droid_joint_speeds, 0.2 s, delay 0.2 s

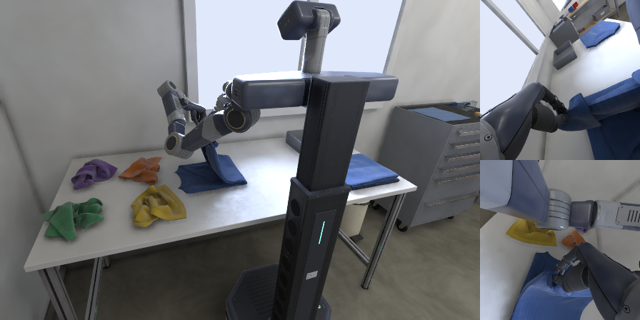R joints -22 88 -81 77 75 -70 22, 307 268 1035, -3 -11 -99, 21 97 -11, 0, tips 15 38 124, 21 52 126, 8 53 126, -13 47 121, -28 49 109. L joints 48 60 -38 72 87 -105 -63, 515 269 1037, 4 -17 -98, -21 96 -17, 0, tips 16 -37 125, 21 -52 126, 9 -52 126, -13 -48 122, -28 -49 109. Torso joints 603. Base. Camera -720 511 1491, 83 -31 -46, -33 -94 4

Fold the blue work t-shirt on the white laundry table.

[-0.24, -0.15, -0.05, -0.35, -0.08, 0.15, -0.11, 1.00, 0.000, 0.000, 0.000, 0.000, 0.000, 0.000, 0.000, 0.000, 0.000, 0.000, 0.000, 0.000, 0.000, 0.000, 0.000, 0.09, -0.10, 0.00, -0.21, -0.07, 0.02, -0.37, 1.00, 0.000, 0.000, 0.000, 0.000, 0.000, 0.000, 0.000, 0.000, 0.000, 0.000, 0.000, 0.000, 0.000, 0.000, 0.000, 0.000, 0.000, 0.000, 0.00]
